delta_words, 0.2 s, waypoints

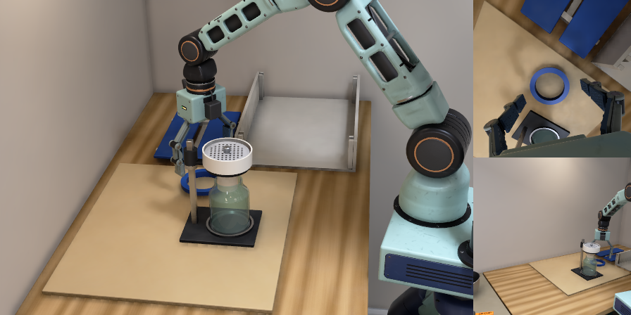R -98 846 1518, -1 100 -1, 76 1 65, 126. Camera 913, -1 48 88, 100 3 0

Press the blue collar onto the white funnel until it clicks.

R right 1 down 5 away 1 tipaway 0
